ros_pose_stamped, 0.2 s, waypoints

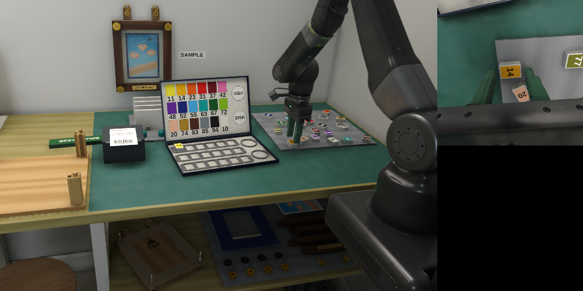R 555 39 844, 0 0 -100, 100 1 0, 43. Base. Camera -512 598 1382, 86 -25 -45, -25 -97 5
pose: {position: {x: 0.5546, y: 0.0392, z: 0.8441}, orientation: {x: -0.703, y: -0.711, z: 0.003, w: 0.001}}
gripper: {position: 0.0427}
base: {forward: 0.0000, left: 0.0000, turn_left: 0.000}

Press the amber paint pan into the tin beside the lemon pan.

pose: {position: {x: 0.5544, y: 0.0395, z: 0.8320}, orientation: {x: -0.703, y: -0.711, z: 0.002, w: 0.001}}
base: {forward: 0.0000, left: 0.0002, turn_left: 0.000}
